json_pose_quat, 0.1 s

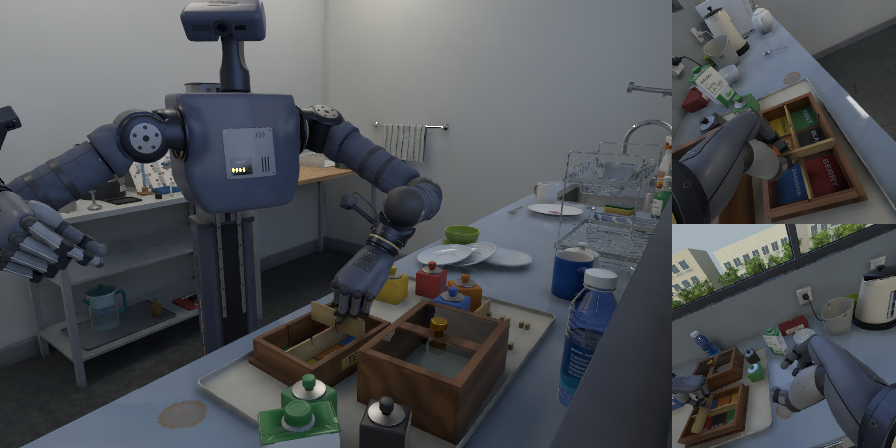R 500 -372 247, 17 80 -57, 98 -20 1, 18, tips 15 24 124, 15 70 125, 6 44 75, -10 40 66, -21 39 60. L 520 -9 69, -25 -7 -96, -39 92 3, 0, tips 15 -35 124, 17 -49 125, 6 -45 63, -10 -43 56, -22 -42 50. Base. Camera 1123 -412 431, -81 53 -26, 54 84 0
{"right": {"position": [0.500, -0.372, 0.247], "rotation": [0.289, -0.687, -0.561, -0.361], "gripper": 0.018, "thumb": [0.015, 0.024, 0.124], "index": [0.015, 0.070, 0.125], "middle": [0.006, 0.044, 0.075], "ring": [-0.010, 0.040, 0.066], "little": [-0.021, 0.039, 0.060]}, "left": {"position": [0.520, -0.009, 0.069], "rotation": [0.133, 0.198, -0.971, 0.010], "gripper": 0.000, "thumb": [0.015, -0.035, 0.124], "index": [0.017, -0.049, 0.125], "middle": [0.006, -0.045, 0.063], "ring": [-0.010, -0.043, 0.056], "little": [-0.022, -0.042, 0.050]}, "base": [0.000, 0.000, 0.000]}

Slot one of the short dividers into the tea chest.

{"right": {"little": [-0.021, 0.038, 0.060]}, "left": {"position": [0.519, -0.010, 0.064], "rotation": [0.123, 0.199, -0.972, 0.001], "thumb": [0.018, -0.047, 0.121], "index": [0.018, -0.043, 0.123], "ring": [-0.011, -0.043, 0.056]}}
